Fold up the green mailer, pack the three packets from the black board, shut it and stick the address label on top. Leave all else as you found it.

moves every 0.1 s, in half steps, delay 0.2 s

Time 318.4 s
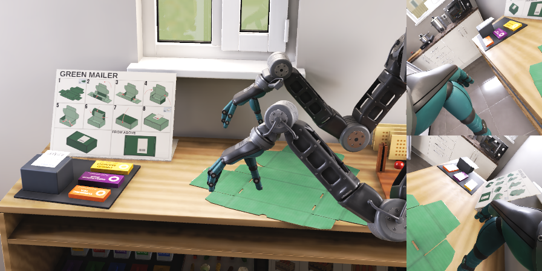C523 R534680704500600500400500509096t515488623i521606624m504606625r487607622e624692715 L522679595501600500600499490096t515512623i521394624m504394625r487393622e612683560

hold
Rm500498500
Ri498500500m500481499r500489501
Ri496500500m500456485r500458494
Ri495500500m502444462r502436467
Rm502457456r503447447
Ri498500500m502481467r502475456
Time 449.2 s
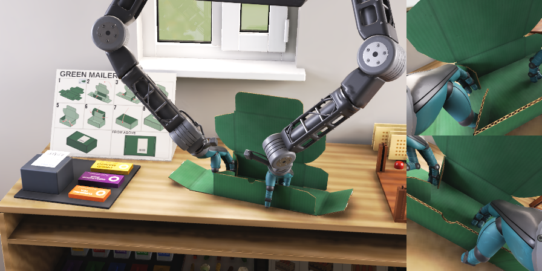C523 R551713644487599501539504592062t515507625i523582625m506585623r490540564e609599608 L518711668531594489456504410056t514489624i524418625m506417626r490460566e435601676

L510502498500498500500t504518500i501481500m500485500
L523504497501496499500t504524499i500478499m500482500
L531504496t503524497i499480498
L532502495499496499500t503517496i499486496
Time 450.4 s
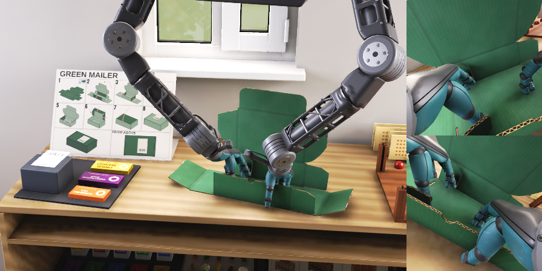C523 R551713644487599501539504592062t515507625i523582625m506585623r490540564e609599608 L529712667534594490460505409068t516489628i523403627m506409626r490460564e443605673

L494468500t499522501i501493499m500489501r500500497
L492428500t499522500i501492498m500490500r500500497
L483408495t500517499i501490498m500493500
L476412488t500512499i500492498m500495500r500499498
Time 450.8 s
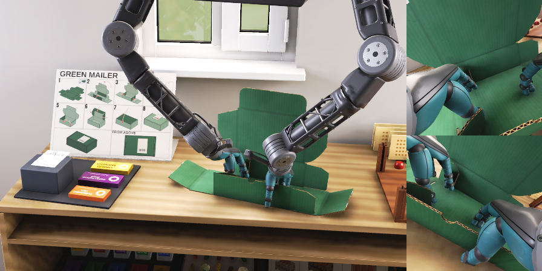C523 R551713644487599501539504592062t515507625i523582625m506585623r490540564e609599608 L529709667534594490460505409055t515482627i523413629m506410626r490460561e441603673

L480442489t500509499m500496500r500498499
L491478495t500511498i500492498m500495500r500500506
Lr500501508
Lr500502507
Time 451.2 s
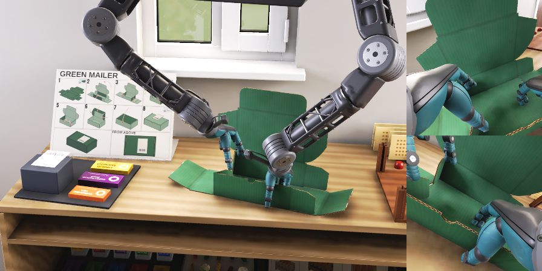C523 R551713644487599501539504592062t515507625i523583625m506585623r490540564e609599608 L525692665533594490459505409081t515500626i523406628m506403626r490459558e429595671

L497500500
Lr500500501
hold
hold
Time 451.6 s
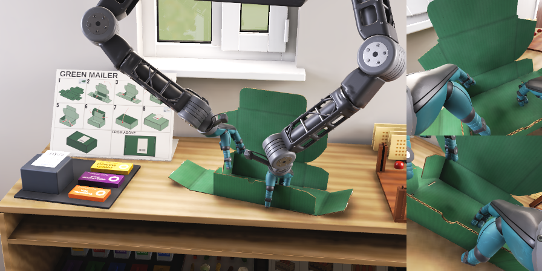C523 R551713644487599501539504592062t515507625i523582625m506585623r490540564e609599608 L525691665534594490459505409093t515508624i523401626m506399626r490460565e429594671

hold
R498522487 L475474523496500499500t500491500i500505499m500508499
R495522482 L452446548494500497500t500488500i500507499m500511499
L441434557493498496500t500489500i500507499m500511500
